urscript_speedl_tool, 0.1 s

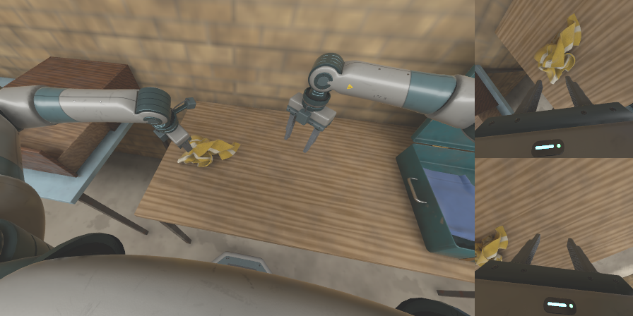R 214 499 416, 0 100 0, 69 0 -72, 71. L -205 520 434, -4 93 36, 70 28 -66, 61. Base. Head 10 55. Camera 707, 0 82 57, 100 0 0

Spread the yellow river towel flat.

speedl(in_tool([-0.004, -0.086, 0.037, 0.01, -0.06, 0.53]), a=5) # right
rq_move(119) # right
speedl(in_tool([0.015, 0.030, 0.052, 0.19, 0.24, 0.35]), a=5) # left
rq_move(133) # left
set_base([0.000, 0.000, 0.00])
set_head([0.00, 0.00])
